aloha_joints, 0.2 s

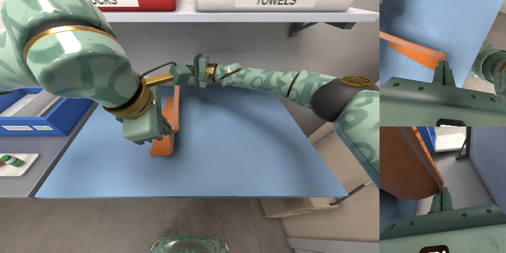R joints 103 19 -104 62 16 28 -28, 729 40 979, 41 91 -9, 5 7 100, 3. L joints 112 33 -73 135 -127 110 163, 402 58 986, 29 -24 -93, -96 -14 -26, 2. Torso joints 202. Base. Head 0 50. Camera 206 0 1230, 64 0 -77, 0 -100 0
[1.947, 0.576, -1.281, 2.357, -2.210, 1.911, 2.852, 0.02, 1.797, 0.330, -1.812, 1.075, 0.281, 0.496, -0.487, 0.03, 0.202, 0.000, 0.000, 0.000, -0.001, 0.873]

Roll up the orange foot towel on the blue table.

[1.894, 0.498, -1.354, 2.341, -2.297, 1.855, 2.847, 0.00, 1.910, 0.320, -2.024, 1.047, 0.207, 0.561, -0.338, 0.00, 0.202, 0.000, 0.000, 0.000, -0.001, 0.872]
